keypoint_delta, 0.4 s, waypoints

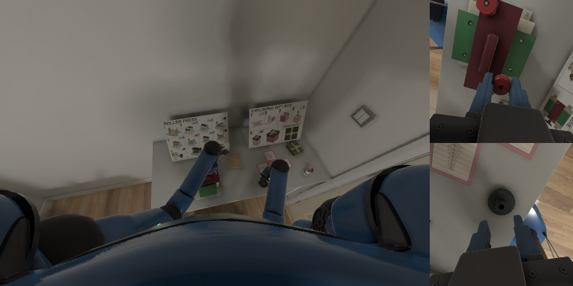R 306 861 264, -2 100 0, 71 1 -71, 38. L -30 779 304, -9 99 -6, -32 3 95, 27. Base. Camera 941, 0 85 53, 100 0 0

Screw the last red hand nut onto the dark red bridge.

R510506506506501502502499498 L528508490498499462494501522 B500500500
